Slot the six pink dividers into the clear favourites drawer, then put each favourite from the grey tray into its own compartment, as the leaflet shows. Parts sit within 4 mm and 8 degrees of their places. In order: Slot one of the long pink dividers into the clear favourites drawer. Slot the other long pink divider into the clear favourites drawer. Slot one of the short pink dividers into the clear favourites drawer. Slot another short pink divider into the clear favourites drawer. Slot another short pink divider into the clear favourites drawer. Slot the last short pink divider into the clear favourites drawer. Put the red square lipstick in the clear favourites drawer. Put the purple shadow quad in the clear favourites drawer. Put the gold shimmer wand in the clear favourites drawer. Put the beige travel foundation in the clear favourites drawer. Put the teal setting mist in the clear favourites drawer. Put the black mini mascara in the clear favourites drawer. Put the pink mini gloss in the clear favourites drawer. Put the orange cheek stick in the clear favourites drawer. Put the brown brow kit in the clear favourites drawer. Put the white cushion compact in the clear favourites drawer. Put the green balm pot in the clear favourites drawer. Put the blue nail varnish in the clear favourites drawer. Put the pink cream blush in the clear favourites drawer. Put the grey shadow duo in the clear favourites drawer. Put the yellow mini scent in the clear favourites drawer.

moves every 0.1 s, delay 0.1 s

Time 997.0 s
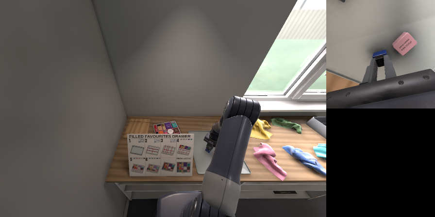C540 R590697363501600500574499433017e572565325

hold
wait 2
R500488499
R500476500
R498468501500501500500
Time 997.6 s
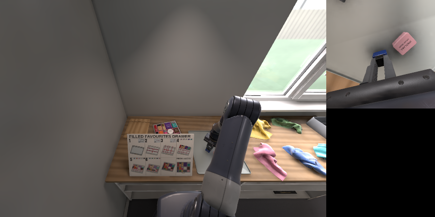C540 R590695363501600500574499433017e572564324

R494466505500504500500
R482474517500513500500
R469485529500521500500
R457494530500521500500
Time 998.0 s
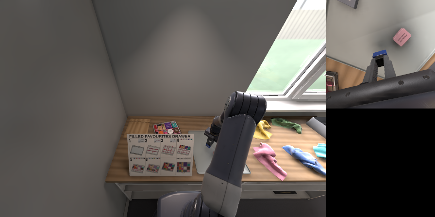C540 R584681369501600500564499423017e564557321

R450499525501517501500
R446501517501512501500
R444501510501507500500
R443501507500505500500
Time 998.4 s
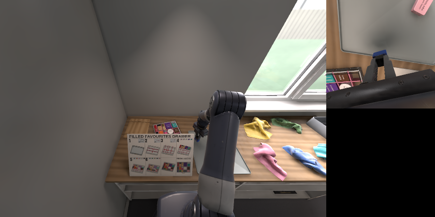C540 R565681378501600500545500411017e554557324

R443501506500504501500
R443501505500504501500
R443500506500504501500
R443500506500504500500
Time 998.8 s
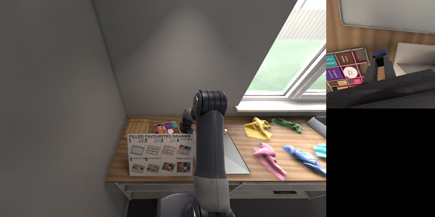C540 R536682381501600500538500408017e537558327

R443501506501504500500
R443501506501504501500
R444500506500504501500
R445500506500504501500
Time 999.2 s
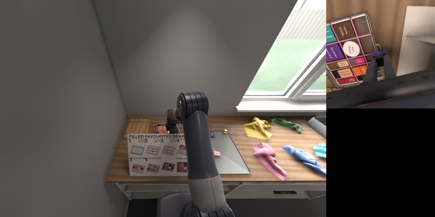C540 R514682383501600501533500406017e526561327

R449502505500503500500
R464506503500502500500
R481509502500502501500
R494507500
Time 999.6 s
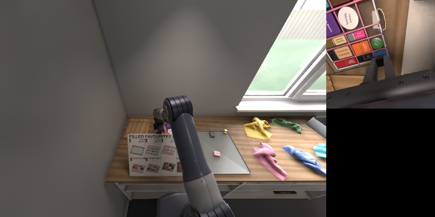C540 R493684385501600500529500404017e515566328

R499502499
hold
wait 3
R502499499
hold
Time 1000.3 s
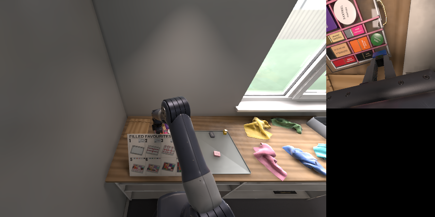C540 R491686386500600500527500404017e514568329

hold
R501498499
hold
R501500499
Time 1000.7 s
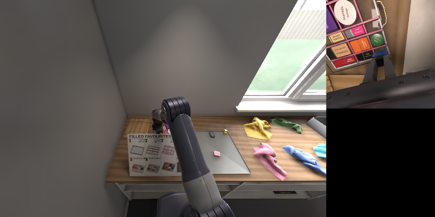C540 R491686386500600500527500404017e514568329

R501506499501499500500
R500512498
R500513498
R501511499
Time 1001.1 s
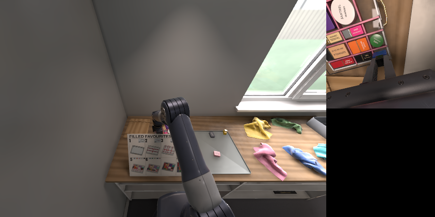C540 R491689385500600501528501404017e513569330

R501510500
R501510499
R501510499
R501509499
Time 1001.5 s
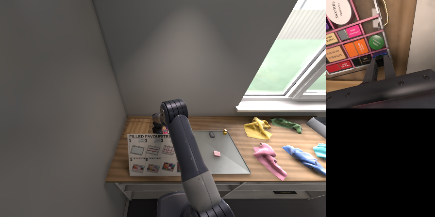C540 R491694385500600501528501404017e513573332

hold
R500500499
hold
R501499499
R501499500500500500510
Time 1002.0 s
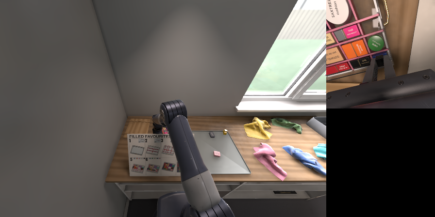C540 R491697385500600501528501404017e512574333

R501499499500500500503
R501498499
R501489499
R501480499
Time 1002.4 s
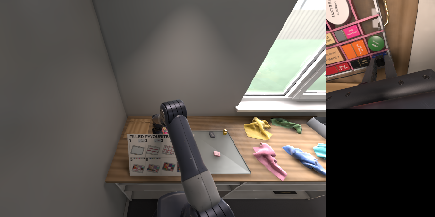C540 R491696385500600501528501404020e512574333

R503474498
R509474498
R528481497500499500500
R547491495500497500540
